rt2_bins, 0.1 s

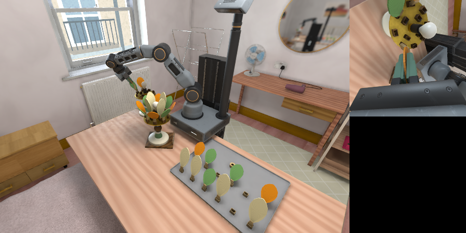R 268 -422 1121, -53 6 -85, -82 21 53, 2. Base. Camera 859 657 1573, -58 -61 -54, -72 70 -1

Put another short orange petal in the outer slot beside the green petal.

0 122 122 121 133 128 121 247 128 128 128
